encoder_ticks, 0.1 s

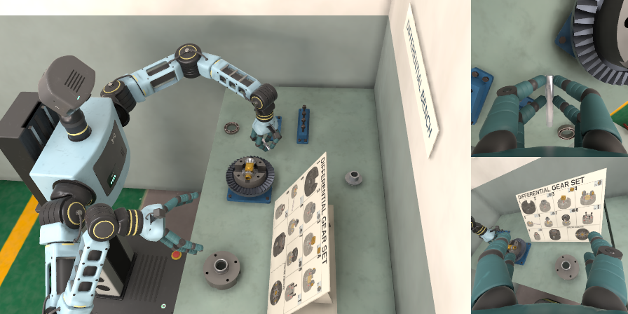R joints 23 63 22 141 -99 84 -44, 434 -247 312, 80 37 -48, 22 -92 -33, 112, tips 19 -66 131, 19 66 131, -19 66 131, -19 -66 131. L joints 101 42 -106 77 -80 83 -114, 560 255 66, 1 0 -100, -84 -54 0, 8, tips 19 12 130, 19 -12 130, -19 -12 130, -19 12 130. Torso joints 612. Base. Camera 698 -809 1223, -16 64 -75, 99 14 -8
2306,2763,2301,3651,917,2998,1543,112,19,-66,131,19,66,131,-19,66,131,-19,-66,131,3197,2529,847,2927,1135,2997,749,8,19,12,130,19,-12,130,-19,-12,130,-19,12,130,612,0,0,2048

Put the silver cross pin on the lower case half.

2304,2762,2302,3652,915,2999,1543,112,19,-66,131,19,66,131,-19,66,131,-19,-66,131,3238,2535,837,2945,1157,3021,1050,0,19,1,126,19,4,123,-19,3,123,-19,-3,123,612,0,0,2048
